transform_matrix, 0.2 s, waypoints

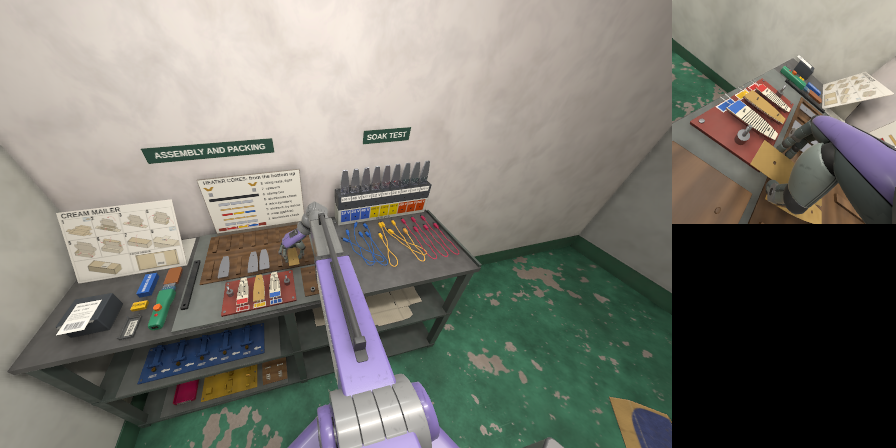R 651 -204 895, -2 3 -100, 46 89 1, 39, tips 15 20 122, 24 75 123, 6 75 123, -8 31 77, -18 32 69. Base. Camera 21 113 1618, 59 -52 -62, -66 -75 0
matrix: -0.885 0.465 -0.018 0.651 0.464 0.885 0.026 -0.204 0.028 0.014 -1.000 0.895; gripper: 0.039; thumb: 0.015 0.020 0.122; index: 0.024 0.075 0.123; middle: 0.006 0.075 0.123; ring: -0.008 0.031 0.077; little: -0.018 0.032 0.069
base: 0.000 0.000 0.000

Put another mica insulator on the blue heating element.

matrix: -0.886 0.464 -0.004 0.631 0.463 0.886 0.028 -0.147 0.016 0.023 -1.000 0.894; gripper: 0.036; thumb: 0.015 0.023 0.121; index: 0.024 0.073 0.123; middle: 0.006 0.074 0.123; ring: -0.009 0.031 0.077; little: -0.018 0.032 0.068
